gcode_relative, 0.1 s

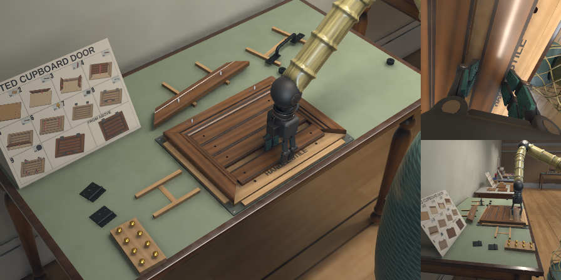R 588 -153 36, 0 -1 -100, -97 24 0, 56. Base. Camera -39 1002 1361, 43 -56 -70, -79 -62 1

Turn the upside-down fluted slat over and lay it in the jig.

G91 G1 X0.2 Y-0.1 Z-1.2 A0.3 B-0.1 C0.0 S43.9
